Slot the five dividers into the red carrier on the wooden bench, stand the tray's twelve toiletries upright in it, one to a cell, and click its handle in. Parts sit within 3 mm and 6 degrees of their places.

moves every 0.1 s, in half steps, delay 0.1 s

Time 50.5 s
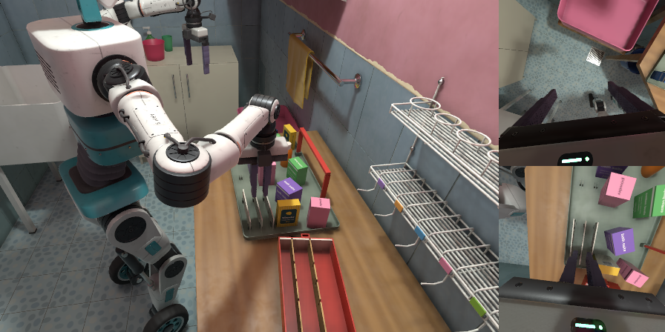C538 R512647408500600500599500517021e478575341 L446619579500600500565500424128e371563575

hold
R500500500500498500500
hold
hold
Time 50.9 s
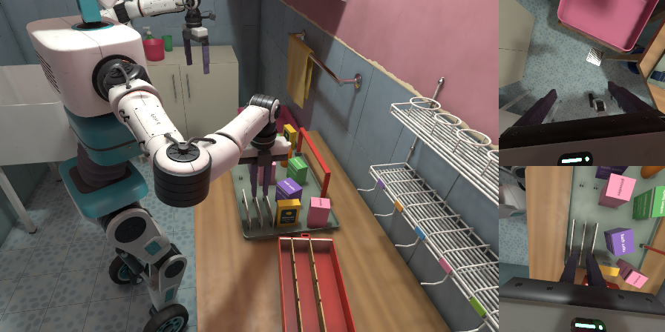C538 R512647408500600500598500517021e478575341 L446619579500600500565500424128e371563575

R500510500
R499520503
R499538503
R501554502
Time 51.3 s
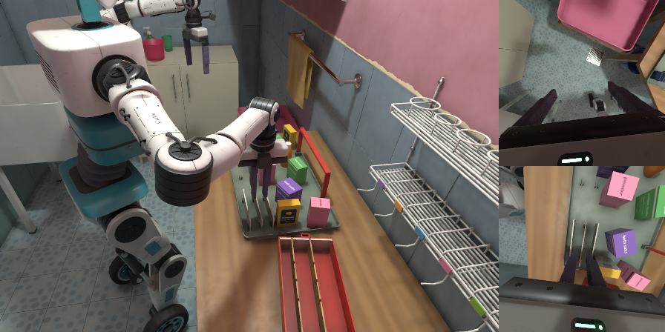C538 R512652408500600500598500517021e479575342 L446619579500600500565500424128e371563575

R500560500
R500556500
R500542500
R500526500
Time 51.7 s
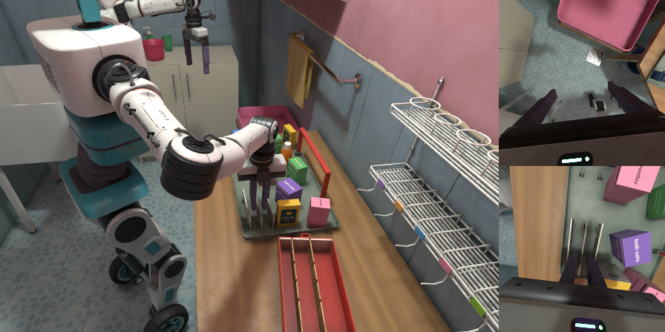C538 R512664409500600500598500518021e482574344 L446619579500600500565500424128e371563575

R499512498
hold
R500500500
R500500500500498500479
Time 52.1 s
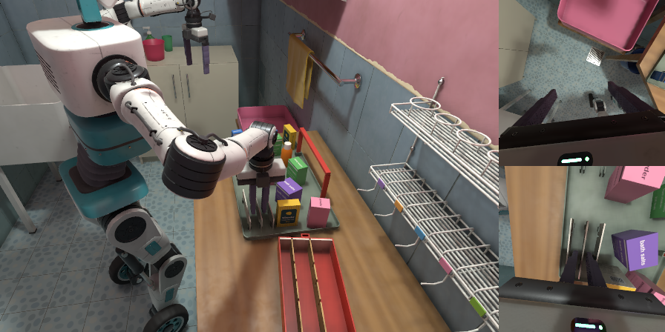C538 R512665408500600500598500517021e482573344 L446619579500600500565500424128e371563575

hold
hold
hold
hold
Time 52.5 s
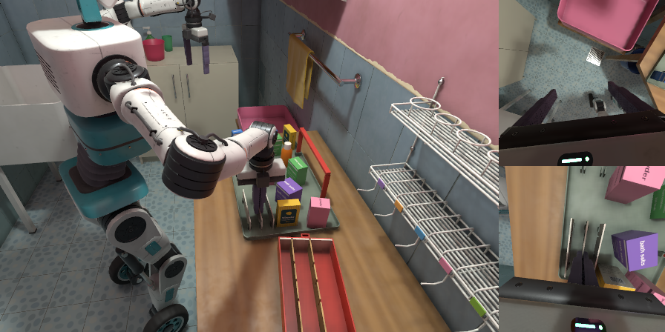C538 R512665408500600500598500518002e482573344 L446619579500600500565500424128e371563575

R500500500
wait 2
R500490500e495508498
R500476500
R500456500500502500500
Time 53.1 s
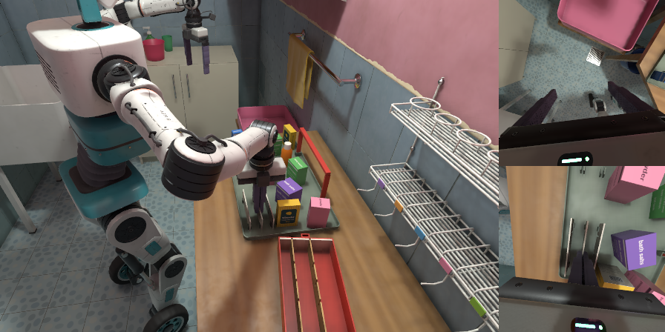C538 R512663408500600500598500518002e481574343 L446619579500600500565500424128e371563575

R498440496500504500500
R493434490500516500500
R488438482498528501500
R487454475498534501500e468516483
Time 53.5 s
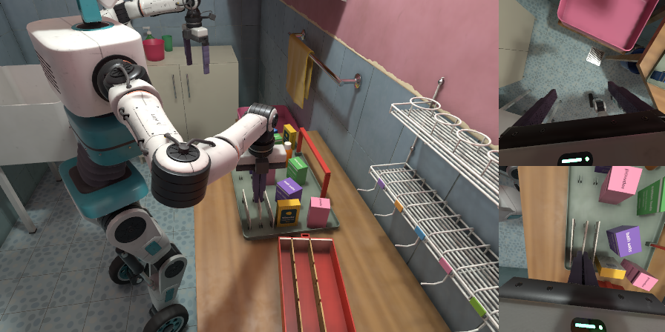C538 R510650406500600500600500507002e475576340 L446619579500600500565500424128e371563575

R486470474498536501500
R484482474500538500500
R484486474500538500500
R484488474500538500500
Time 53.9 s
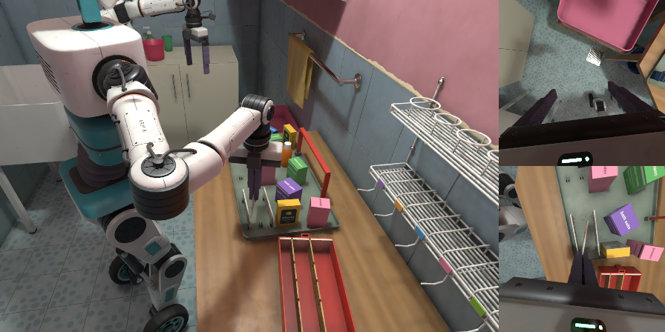C538 R507644401501600500598499479002e468579336 L446619579500600500565500424128e371563575

R486490474499536503500
R486492474500536500500e465514489
R486492474500538500500e467516493
R492492472500538500500e469514494
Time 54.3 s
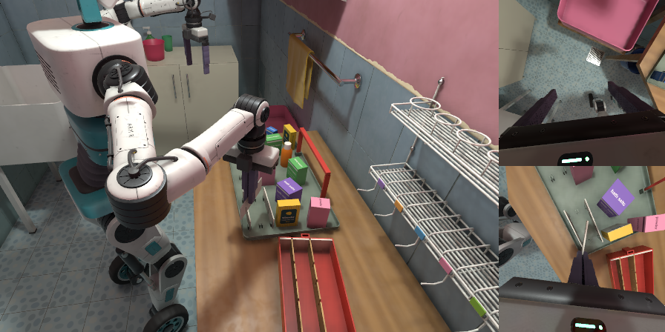C538 R504642395500600500588500452002e460581334 L446619579500600500565500424128e371563575

R502492470498536501500
R514492467498536501500
R522492465500536500500
R532492463500536500500
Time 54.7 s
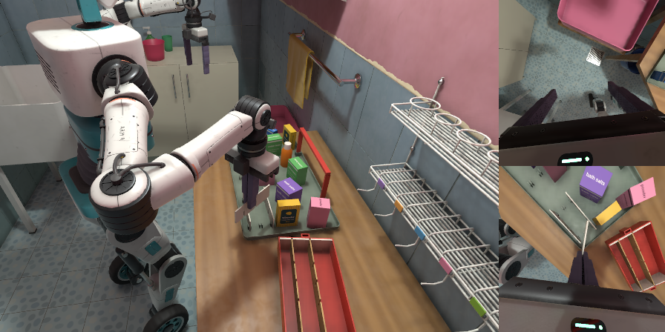C538 R506640388500600500571500430002e456582333 L446619579500600500565500424128e371563575

R542490460500536500500e503504501
R552490457499536498500e511502503
R556492457497538499500e518498504
R555492455497538499500e521496505
